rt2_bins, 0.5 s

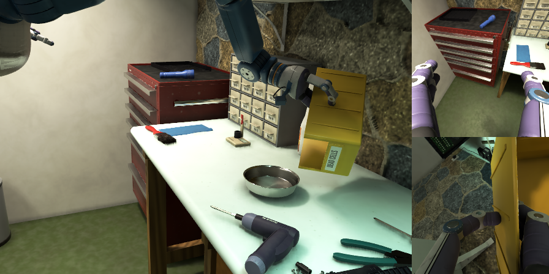R 424 -781 267, -20 -94 -26, 60 9 -79, 0, tips 0 19 124, 12 35 148, -12 36 147. L 568 261 355, 82 -34 -47, -44 -89 -12, 126, tips 0 75 145, 12 -74 147, -12 -74 147. Camera -464 -795 441, 88 35 -32, 37 -93 3

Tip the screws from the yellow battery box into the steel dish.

0 127 127 129 128 128 128 255 128 128 128 128 128 128 128 128 128 128 128 128 128 128 128 0 128 128 128 128 128 128 128 128 128
